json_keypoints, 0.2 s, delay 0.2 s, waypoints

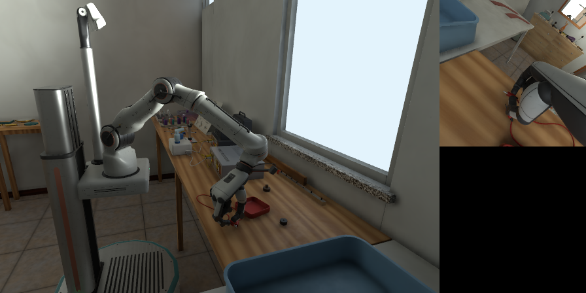R 474 -463 823, 4 -9 -100, -96 -29 -1, 0, tips 24 53 154, 26 79 156, 9 63 90, -14 60 80, -31 60 73. Base. Camera 240 -1221 1358, 23 93 -30, 97 -24 2
{"arm": {"points": [469.2, -452.0, 942.7, 483.2, -459.7, 823.3, 464.0, -465.5, 823.1], "thumb": [24.4, 53.3, 153.5], "index": [26.0, 79.4, 155.9], "middle": [9.4, 63.3, 89.7], "ring": [-14.0, 59.8, 80.2], "little": [-31.0, 59.6, 72.6]}, "base": [0.0, 0.0, 0.000]}

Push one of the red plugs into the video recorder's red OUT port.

{"arm": {"points": [447.7, -355.4, 975.4, 462.4, -362.0, 856.1, 443.7, -369.2, 855.9], "thumb": [26.7, 66.4, 147.2], "index": [29.1, 66.3, 148.7], "middle": [9.4, 64.1, 88.8], "ring": [-14.6, 60.9, 79.7], "little": [-30.4, 59.2, 72.9]}, "base": [-0.1, 0.2, 0.000]}
